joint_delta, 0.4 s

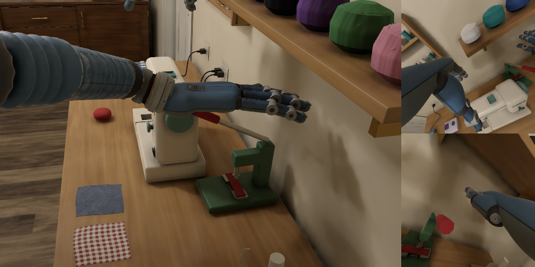R joints 106 17 61 90 32 71 -71, 909 -91 259, 50 -11 -86, 83 -19 52, 46, tips 97 164 116, 47 229 155, 8 243 164, -30 224 162. L joints 156 7 -1 85 -4 -34 -3, 785 339 491, 0 0 -100, -100 0 0, 154, tips 26 17 196, 37 -167 198, 7 -168 200, -22 -169 194. Torso joints 240. Camera 606 -824 739, 23 83 -51, 97 -24 4

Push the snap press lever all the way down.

R489453511469514518500499t495501502i500501499m500502499r500506494 L499500500501500501500500 T501
